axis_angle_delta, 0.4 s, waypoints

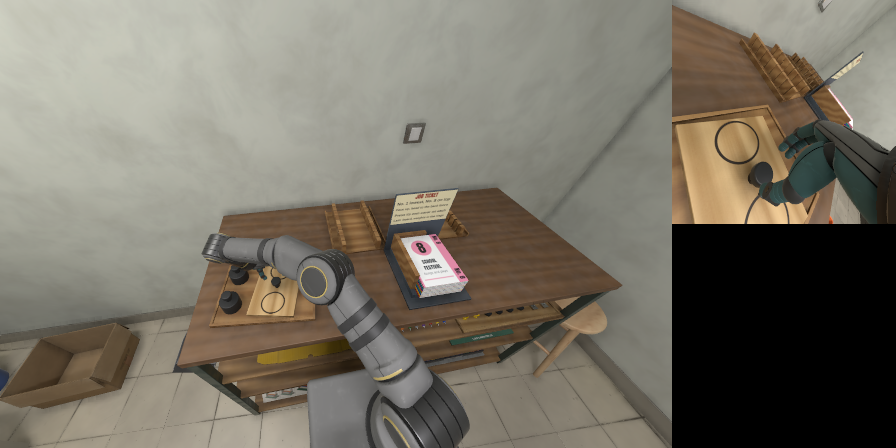R 483 271 85, 0 0 -100, 26 -97 0, 46, tips 13 10 104, 18 69 105, 3 69 105. Base. Camera 22 145 695, 73 -13 -67, -17 -99 0

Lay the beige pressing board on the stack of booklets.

position: 0.0 -0.2 -3.7; gripper: 4.7; thumb: 0.0 -0.1 0.0; index: 0.0 0.0 0.0; middle: 0.0 0.0 0.0
base: 0.0 0.0 0.0
